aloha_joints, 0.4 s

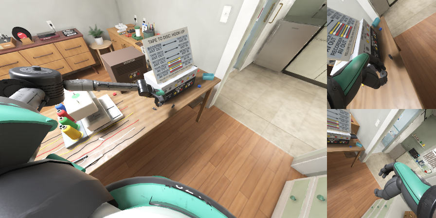R joints 93 113 -47 128 103 -81 20, 314 -398 544, 14 0 -99, 99 0 14, 44, tips 16 17 125, 24 76 125, 6 76 125, -10 40 66, -21 39 59. L joints 75 55 -102 92 51 -33 41, 540 222 108, 1 1 -100, -95 32 0, 18, tips 15 -28 124, 24 -61 126, 6 -62 126, -10 -42 57, -22 -42 51. Torso joints 331. Base. Head 20 48. Camera 94 27 642, 59 23 -77, 34 -94 -2
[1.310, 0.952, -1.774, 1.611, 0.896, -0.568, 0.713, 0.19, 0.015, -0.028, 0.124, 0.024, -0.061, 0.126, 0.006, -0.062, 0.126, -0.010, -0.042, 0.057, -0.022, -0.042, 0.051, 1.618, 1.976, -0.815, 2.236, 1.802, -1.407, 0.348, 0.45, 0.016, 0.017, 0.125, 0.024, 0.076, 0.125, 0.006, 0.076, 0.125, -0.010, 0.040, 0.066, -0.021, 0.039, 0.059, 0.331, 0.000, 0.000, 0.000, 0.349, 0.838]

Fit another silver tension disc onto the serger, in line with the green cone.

[1.496, 1.063, -1.714, 1.786, 1.104, -0.770, 0.590, 0.03, 0.016, -0.039, 0.121, 0.023, -0.055, 0.123, 0.006, -0.057, 0.124, -0.010, -0.044, 0.056, -0.021, -0.042, 0.051, 1.617, 1.978, -0.819, 2.239, 1.800, -1.403, 0.347, 0.46, 0.016, 0.017, 0.125, 0.024, 0.076, 0.125, 0.006, 0.076, 0.125, -0.010, 0.041, 0.065, -0.021, 0.039, 0.059, 0.332, 0.000, 0.000, 0.000, 0.349, 0.838]
